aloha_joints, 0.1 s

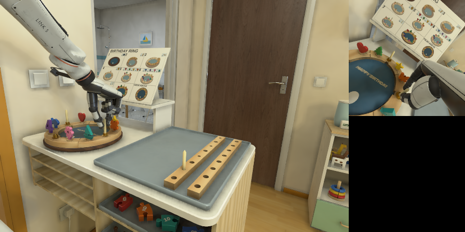R joints -30 4 117 -48 34 51, 585 251 97, 5 0 -100, 100 0 5, 1, tips 21 50 177, 23 81 179, 9 64 89, -14 61 79, -31 59 72. Torso joints 387. Base. Camera 53 -385 326, 84 49 -24, 51 -86 4
[-0.522, 0.069, 2.037, -0.842, 0.588, 0.896, 0.01, 0.021, 0.050, 0.177, 0.023, 0.081, 0.179, 0.009, 0.064, 0.089, -0.014, 0.061, 0.079, -0.031, 0.059, 0.072, 0.387, 0.000, 0.000, 0.000]

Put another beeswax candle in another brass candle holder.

[-0.522, 0.069, 2.037, -0.842, 0.588, 0.896, 0.05, 0.021, 0.047, 0.177, 0.022, 0.086, 0.179, 0.009, 0.063, 0.095, -0.014, 0.058, 0.084, -0.030, 0.056, 0.076, 0.387, 0.000, 0.000, 0.000]
